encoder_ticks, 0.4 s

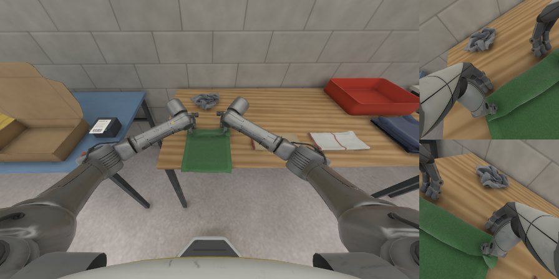R joints 49 25 -49 82 33 -70 54, 747 -81 29, -11 14 -98, 99 6 -10, 38, tips 14 24 134, 25 78 135, 6 78 135, -11 78 131. L joints 49 30 -52 86 35 -69 58, 737 103 29, -10 -14 -98, -99 4 10, 37, tips 14 -24 134, 25 -78 135, 7 -78 135, -12 -78 132. Torso joints 726. Base. Head 0 49. Camera 135 0 622, 66 0 -75, 0 -100 0
2603,2336,1494,2981,2424,1251,2663,38,14,24,134,25,78,135,6,78,135,-11,78,131,2601,2393,1453,3030,2445,1264,2711,37,14,-24,134,25,-78,135,7,-78,135,-12,-78,132,726,0,0,2048,2049,2601

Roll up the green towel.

2598,2331,1491,2970,2418,1261,2661,38,14,23,134,25,78,135,6,78,135,-11,78,131,2596,2389,1450,3021,2438,1274,2710,37,14,-24,134,25,-78,135,7,-78,135,-12,-78,132,726,0,0,2048,2048,2601
